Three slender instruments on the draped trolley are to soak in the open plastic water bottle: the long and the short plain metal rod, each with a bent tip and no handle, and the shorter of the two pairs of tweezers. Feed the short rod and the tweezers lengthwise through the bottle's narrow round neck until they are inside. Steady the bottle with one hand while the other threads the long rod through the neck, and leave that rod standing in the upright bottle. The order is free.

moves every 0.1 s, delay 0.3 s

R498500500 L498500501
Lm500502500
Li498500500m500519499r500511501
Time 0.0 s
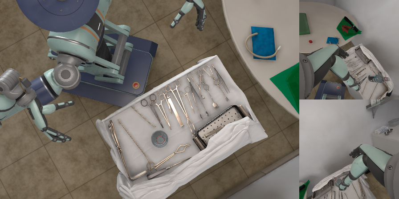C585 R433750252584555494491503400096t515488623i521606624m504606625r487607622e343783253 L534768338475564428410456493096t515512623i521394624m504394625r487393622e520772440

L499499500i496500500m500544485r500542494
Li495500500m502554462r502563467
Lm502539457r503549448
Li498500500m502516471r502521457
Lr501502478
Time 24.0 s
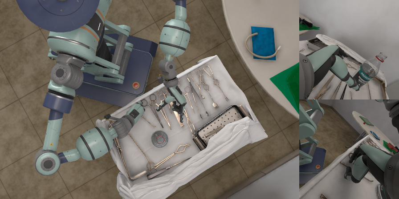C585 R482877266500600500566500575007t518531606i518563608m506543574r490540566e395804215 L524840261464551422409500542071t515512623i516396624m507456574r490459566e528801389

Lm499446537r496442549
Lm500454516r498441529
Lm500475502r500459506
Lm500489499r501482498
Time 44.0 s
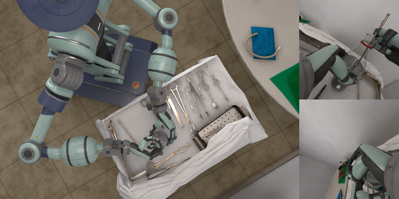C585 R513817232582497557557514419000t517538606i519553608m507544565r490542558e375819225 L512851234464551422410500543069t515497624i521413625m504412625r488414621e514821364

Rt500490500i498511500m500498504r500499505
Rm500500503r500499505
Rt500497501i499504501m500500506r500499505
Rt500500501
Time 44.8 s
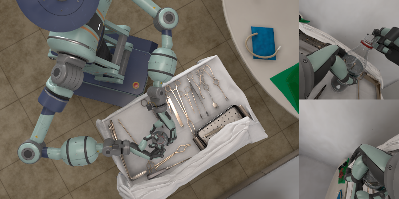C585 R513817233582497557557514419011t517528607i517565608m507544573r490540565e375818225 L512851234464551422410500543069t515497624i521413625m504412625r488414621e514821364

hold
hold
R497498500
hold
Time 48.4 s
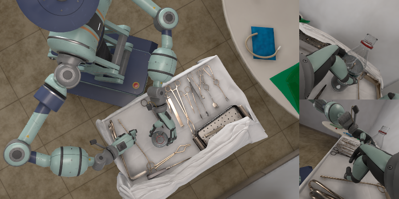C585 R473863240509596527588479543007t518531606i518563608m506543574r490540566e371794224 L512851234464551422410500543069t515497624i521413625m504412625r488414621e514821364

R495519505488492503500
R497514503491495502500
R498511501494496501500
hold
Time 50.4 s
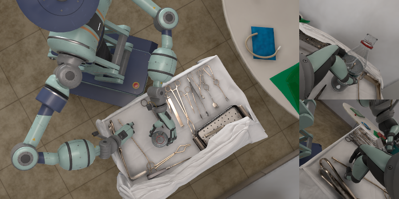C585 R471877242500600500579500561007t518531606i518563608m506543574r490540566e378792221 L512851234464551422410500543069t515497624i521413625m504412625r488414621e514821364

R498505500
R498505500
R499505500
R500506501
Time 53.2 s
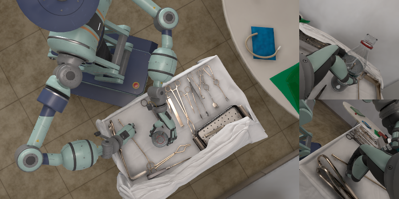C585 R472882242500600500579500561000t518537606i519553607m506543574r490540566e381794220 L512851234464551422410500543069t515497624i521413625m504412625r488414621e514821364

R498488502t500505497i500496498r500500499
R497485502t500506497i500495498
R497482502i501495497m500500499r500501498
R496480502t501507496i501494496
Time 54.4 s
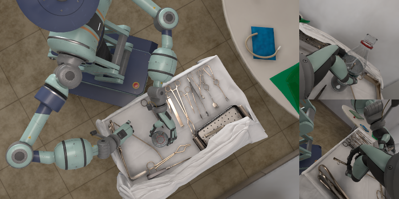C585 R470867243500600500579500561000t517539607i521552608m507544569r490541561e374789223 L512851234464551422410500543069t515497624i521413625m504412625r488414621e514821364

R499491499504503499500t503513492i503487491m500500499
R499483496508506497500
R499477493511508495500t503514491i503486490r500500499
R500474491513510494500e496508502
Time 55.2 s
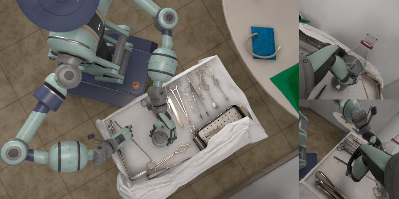C585 R471855241509598520586482547000t517539607i519553609m507544567r490541559e367790227 L512850234464551422410500543069t515497624i521413625m504412625r488414621e514821364

R504468491516510495500e503506497
R505468490516510495500t504518489i504483487m500500499r500501499e504506496
R506468491515510495500e506507495
R506466492515510495500t504519487i504482485m500500499e506506495
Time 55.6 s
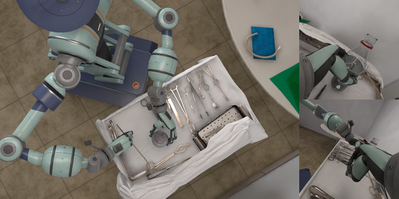C585 R474842237520590539590468528000t517539607i519553609m507545567r490541559e363793230 L512850234464551422410500543069t515497624i521413625m504412625r488414621e514821364

R506466493516510495500e506504495
R506465493516510496500t505520486i505481484m500500499r500500499e508502494
R506465494516510496500e508503494
R507464494515510496500t505521485i505480483e508502494
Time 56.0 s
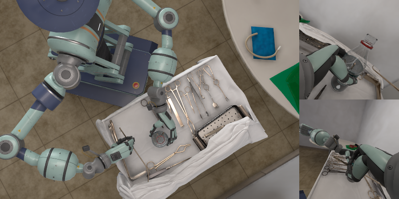C585 R477830234531579552590458510000t517539607i519553609m507545566r490542558e361795231 L512850234464551422410500543069t515497624i521413625m504412625r488414621e514821364

R507463495515509496500e509501493
R508461496516509496500t503519488i504481485m500500499e508501493
R508460497517510495500t503517490i504483487
R508461498517510496500t502515492i503485489m499500500
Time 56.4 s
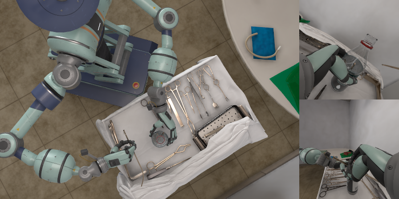C585 R481814232543564563588454487000t518540606i519552608m507545565r490542558e360796232 L512851234464551422410500543069t515497624i521413625m504412625r488414621e514821364

R509461499516509496500e512489492
R509460499516509496500t502512494i503488491m500500502r500500501e513484492
R509461500516509496500t502509496i502490493e512482493
R509460501517509496500t502506497i502493495m500499503r500499502e513481493
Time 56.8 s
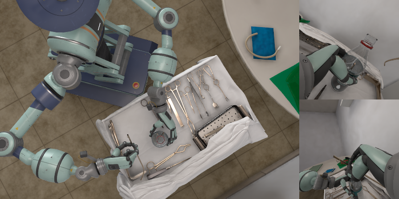C585 R485797231556545570582455464000t518540606i519552608m506545564r490542558e360794232 L512851234464551422410500543069t515497624i521413625m504412625r488414621e514821364

R509461502517508497500t501503499i501495497m500499503r500499503e513480493
R509461502517508497500e514481493
R509462503517508497500m500500502r500500502e516483492
R509464503517509496500e516487491
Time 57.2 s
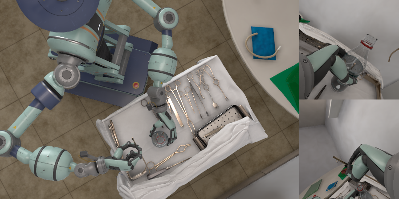C585 R490780230567525570574462444000t519539607i522552608m506544567r490542559e360786233 L512851234464551422410500543069t515497624i521413625m504412625r488414621e514821364

R508466504516508496500e516490490
R507472504516508497500
R505479504514506498500t501505497i501495496m500500501r500499501
R502486503511505498500
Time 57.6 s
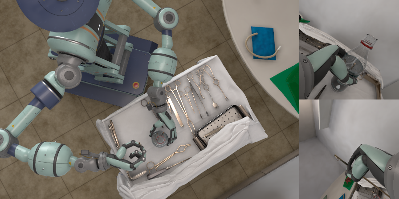C585 R496762231576503565563476426000t518538607i519552608m506543569r490541562e361779234 L512851234464551422410500543069t515497624i521413625m504412625r488414621e514821364

R500493502509504498500t501507497i501494496
R499497501507503498500t501507497i502493496r500500499e518521482
R499499502
Rt501508496i501491494m500500499r500501499
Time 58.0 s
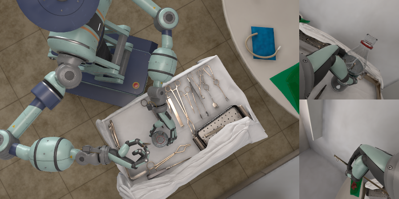C585 R498755232581491559557487419000t518539606i519552608m506543570r490540563e363782232 L512851234464551422410500543069t515497624i521413625m504412625r488414621e514821364

hold
Rt501509495i499491493
hold
R499499498502498500500t502511494i500489493r500500499
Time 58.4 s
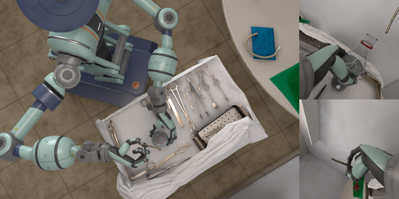C585 R498755232581488557556490418000t518539607i522552608m506543569r490541561e364786230 L512851234464551422410500543069t515497624i521413625m504412625r488414621e514821364

R499498497503496500500
R499498496504495499500t502512493m500501499
R499498497505493499500t502513493i502488492
R500498496505493499500t502514492i502488491
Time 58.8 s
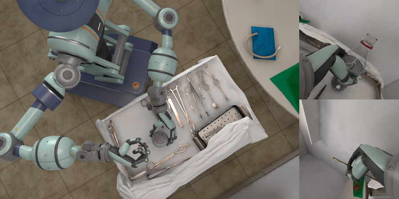C585 R499755232580487558558492419000t518538607i520552608m506543569r490541561e364784231 L512851234464551422410500543069t515497624i521413625m504412625r488414621e514821364

R500499497505493499500e517484493
R500499497505492499500t503515491i503487491m500500499r500500499
R500500497505492499500
R499501497505492499500t503516490i503486490m500500499
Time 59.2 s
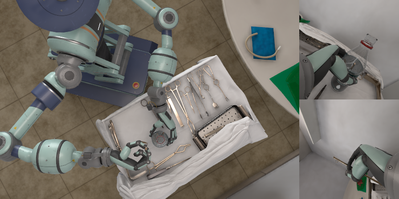C585 R499754230574481565566497425000t518538607i519552608m506544568r490541560e365778231 L512851234464551422410500543069t515497624i521413625m504412625r488414621e514821364

R499501497505493499500
R499501497505493499500t503517489i504485489m500500499r500501499
R500502499504494499500
R500502498503495500500t503518488i504484488e519496490
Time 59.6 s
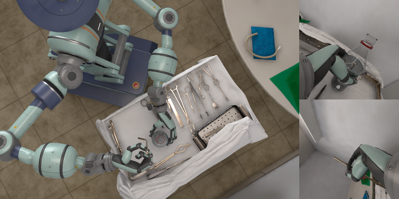C585 R499755229567476570573501431000t518538607i519552608m506544567r490541560e368772232 L512851234464551422410500543069t515497624i521413625m504412625r488414621e514821364

R499502498503496500500e518495491
Rt503519487i504484487m500500499r500500499
hold
Rt503520486i504483486
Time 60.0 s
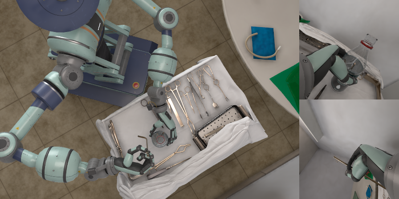C585 R500755228561471574578504438000t518538607i519552608m507544566r490542559e370769231 L512851234464551422410500543069t515497624i521413625m504412625r488414621e514821364

hold
Rt503521485i504482486m500500499
Rt503522484i504481485r500500499
R498499502
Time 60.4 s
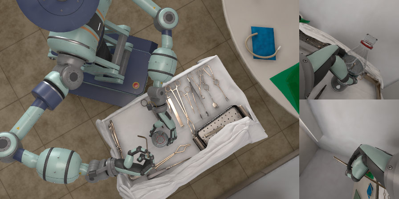C585 R500755228560470574579505439000t518538607i519552608m507544565r490542558e370769231 L512851234464551422410500543069t515497624i521413625m504412625r488414621e514821364

R498499503t504523483i505480484
hold
Rt504524482i505480483m500501499r500501499
hold
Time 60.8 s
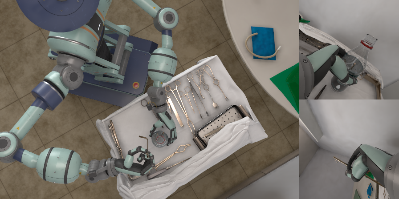C585 R500755228560470574579505439000t518539607i519552608m507544565r490542557e370769231 L512851234464551422410500543069t515497624i521413625m504412625r488414621e514821364

Rt504525481i506479482
R498499501499500498500
R497498502499500496500
R497498503498499493500
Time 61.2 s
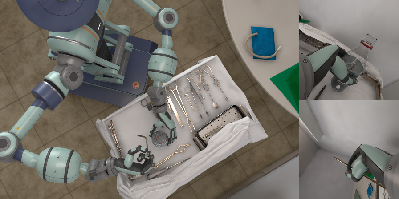C585 R500755228560470574579505439000t518539607i519552608m507545564r490543556e370769231 L512851234464551422410500543069t515497624i521413625m504412625r488414621e514821364

R497498504497499491500
R497498504496500490500
R497499504496500489500
R497500503496500489500
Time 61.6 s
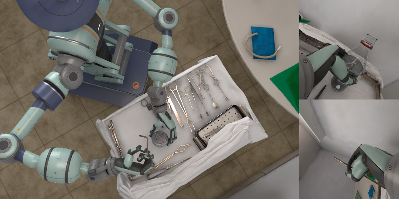C585 R499755229557468575579498439000t518539607i519552608m507545564r490543556e371775228 L512850234464551422410500543069t515497624i521413625m504412625r488414621e514821364

R497500503497499489500
R497501503497499489500
R497501503496500489500
R497501503496500490500
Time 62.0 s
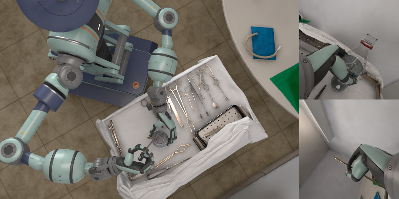C585 R499754230551463578578481440000t518539607i519552608m507545564r490543556e373782225 L512851234464551422410500543069t515497624i521413625m504412625r488414621e514821364

R497501503497499491500
R497502504498499492500
R497502504498500493500
R498502503499500495500
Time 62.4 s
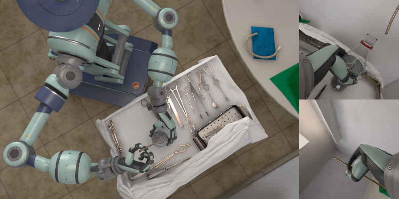C585 R498755231545460580574467442000t518539607i519552608m507545564r490543556e377786222 L512850234464551422410500543069t515497624i521413625m504412625r488414621e514821364

hold
hold
hold
R498504500500499502500
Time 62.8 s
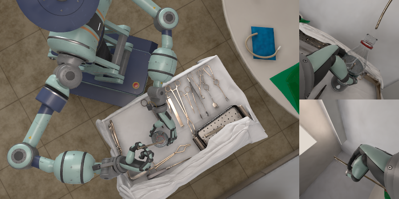C585 R498756232542458581572461442000t518539607i519552608m507545564r490543556e379788221 L512851234464551422410500543069t515497624i521413625m504412625r488414621e514821364

R499508500500499503500
R499511500
R499512501500500501500
R498514501
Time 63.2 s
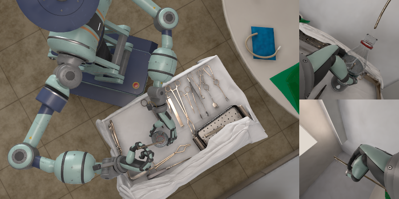C585 R498758232542459581573462443000t518539607i519552608m507545564r490543556e378788221 L512851234464551422410500543069t515497624i521413625m504412625r488414621e514821364

R497514501
R499515501499500501500
R502515501499500503500
R506516502499500506500
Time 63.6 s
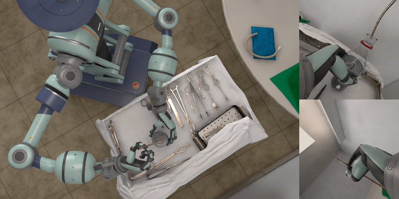C585 R498763232543459581573463443000t518539607i519552608m507545564r490543556e378787221 L512851234464551422410500543069t515497624i521413625m504412625r488414621e514821364

R508517503499500508500
R509520503498500508500
R510522503498500509500
R512525503498500509500
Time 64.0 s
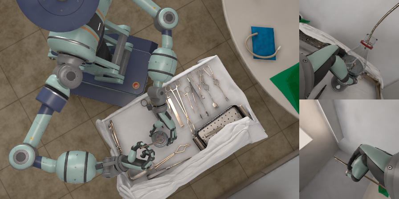C585 R500770232545463581575467443000t518539607i519552608m507545564r490543556e379787221 L512851234464551422410500543069t515497624i521413625m504412625r488414621e514821364

R512527503499500509500
R511531503499500507500
R510533502499500506500
R509535501499500506500t503525480i505479482m500500499
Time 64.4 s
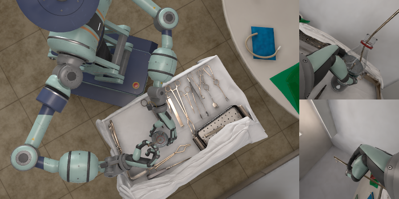C585 R506782233550472582579477444000t518539607i519552608m507545564r490543556e382788220 L512851234464551422410500543069t515497624i521413625m504412625r488414621e514821364

R508533500499500505500
R506535500500500505500
R505535499501500505500
R503534499
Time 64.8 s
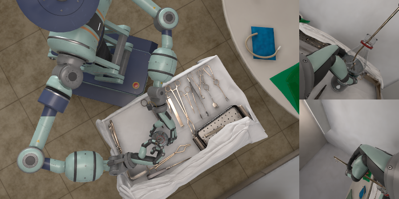C585 R510795233552476582581482444000t518539607i519552608m507545563r490543556e387791218 L512850234464551422410500543069t515497624i521413625m504412625r488414621e514821364

R501531500500500502500
R500527501
R499521502t502520485i504483487
R499511502t500507496i501494496
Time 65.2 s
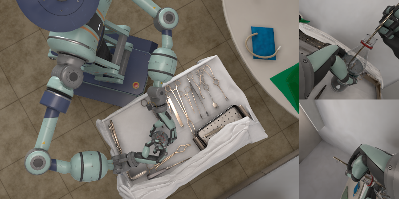C585 R513811233553479582582488444000t518539607i519552608m507545563r490543556e391795216 L512851234464551422410500543069t515497624i521413625m504412625r488414621e514821364

R499503501t500499500i500500501
Ri500501500
R498499501t500499500
Rt500499500i500501500
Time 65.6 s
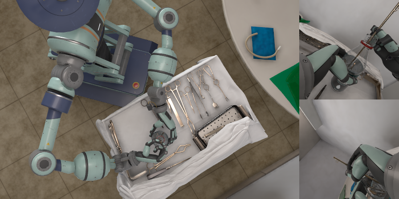C585 R513817233553479582582488444000t518538607i519552608m507545563r490543556e393797215 L512850234464551422410500543069t515497624i521413625m504412625r488414621e514821364

Rt501497500i500503500
Rt500494500i499508500m500499503r500499503
Rt500492500i499510499m500498507r500499505
Rt499491499i499511499m500498507r500499505
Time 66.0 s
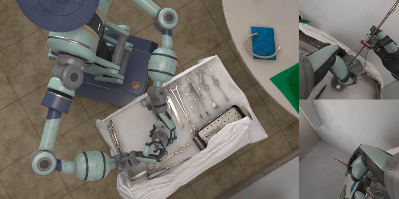C585 R513817233553479582582488444000t518536607i519554608m507545563r490543556e393797215 L512850234464551422410500543069t515497624i521413625m504412625r488414621e514821364

Rt499490500i499510499m500500506r500499505
Rt499492501i499508500m500500505r500499505
Rt499497499r500499504
hold
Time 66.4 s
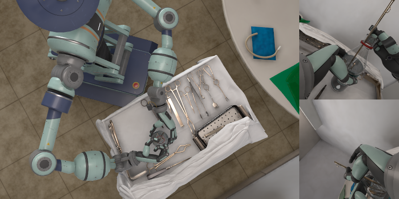C585 R513817233553479582582488444012t518527607i518565607m507543570r490542561e393797215 L512851234464551422410500543069t515497624i521413625m504412625r488414621e514821364

Rt500500499
hold
hold
R492498491t499496500i499504500 Lt500494501i500502501m500501500r500499501
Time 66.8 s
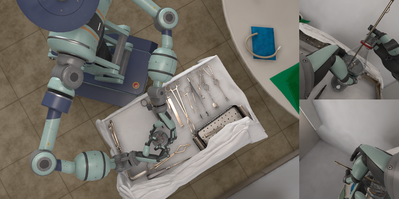C585 R513817233553479582582488444020t517523606i517572607m507543574r490541566e393797215 L512850234464551422410500543069t515497624i521413625m504412625r488414621e514821364

R485497481t499493501i499507500 Lt500503501i500494501m500493500r500492501
R481497473t499493502i499507502 Lt500512500i500485500m500485500r500486500
R479496472 Lt500515498i500484498m500484500r500483499
R479494470 Lr500488499
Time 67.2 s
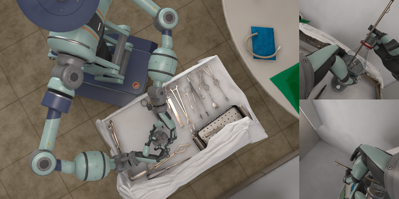C585 R512816230553479582582488444023t516520606i517574608m507543574r490541566e392796216 L512850234463551422410500543070t515497624i521412626m504411625r488413622e514821364

R479493471 L499499503
R480492472 L503495512i500496499r500498500
R481492473 L508491521m500499500
R484491478 L511488528
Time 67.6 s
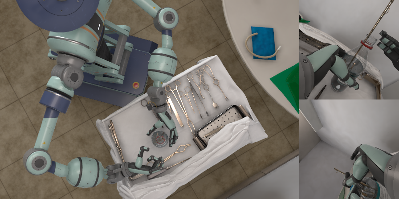C585 R503814217553479582582488444032t516514608i516579609m507543574r490541566e388792217 L512850234464551422410500543096t515512623i521399626m504395626r488394621e514821364

R487491483e503508498 L511486531e517489528
R491494490 L512483532e517485529
L512482531e515485527
L511481528e513483527
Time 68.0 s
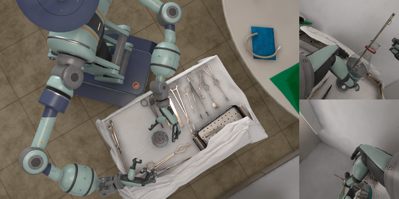C585 R497811208553479582582488444032t516514608i516579609m507543574r490541566e386790218 L516847243464551422409500542096t515512623i521395625m504394626r488393621e520819374

L511480526e511482525
R499499501 L508481522e508484520
L505484518e506486516
L502490510
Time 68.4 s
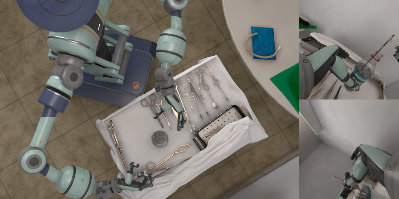C585 R495811206553479582582488444032t516514608i516579609m507543574r490541566e386790218 L522839255464551422409500542096t515512623i521395625m504394626r488393621e526812386

hold
hold
hold
hold
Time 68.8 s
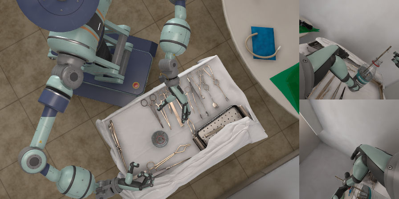C585 R495811206553479582582488444032t516514608i516579609m507543574r490541566e386790218 L525833261464551422409500542096t515512623i521395625m504394626r488393621e528808391

hold
hold
L498501500
hold
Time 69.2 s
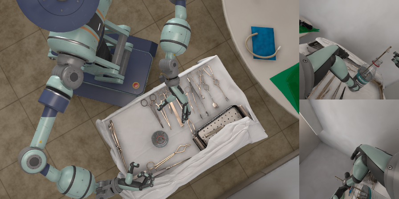C585 R495811206553479582582488444032t516514608i516579609m507543574r490541566e386790218 L525834261464551422409500543096t515512623i521395625m504394626r488393621e528808391

hold
hold
hold
hold
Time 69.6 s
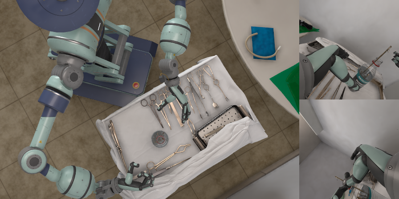C585 R495811206553479582582488444032t516514608i516579609m507543574r490541566e386790218 L525834261463551422409500543096t515512623i521395625m504394626r488393621e528809391

hold
hold
hold
hold
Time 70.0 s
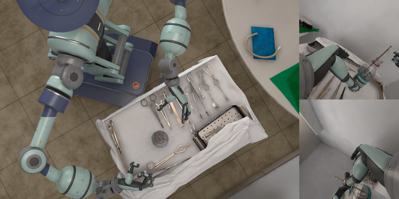C585 R495811206553479582582488444032t516514608i516579609m507543574r490541566e386790218 L525834261464551422409500543096t515512623i521395625m504394626r488393621e528809391

hold
hold
hold
hold
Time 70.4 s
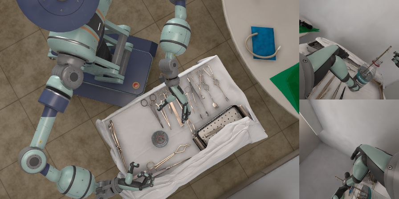C585 R495811206553479582582488444032t516514608i516579609m507543574r490541566e386790218 L525834261464551422409500543096t515512623i521395625m504394626r488393621e528809391

hold
hold
hold
hold
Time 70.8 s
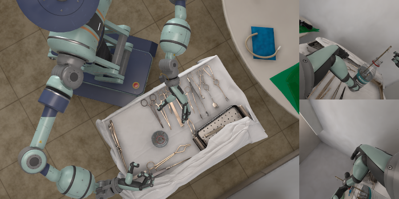C585 R495811206553479582582488444032t516514608i516579609m507543574r490541566e386790218 L525834261464551422409500543096t515512623i521395625m504394626r488393621e528809391

hold
hold
hold
hold
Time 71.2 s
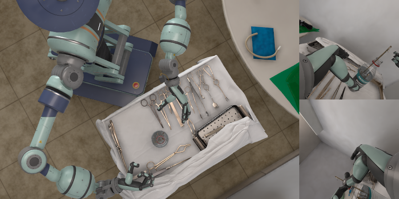C585 R495811206553479582582488444032t516514608i516579609m507543574r490541566e386790218 L525834261464551422409500543096t515512623i521395625m504394626r488393621e528809391

hold
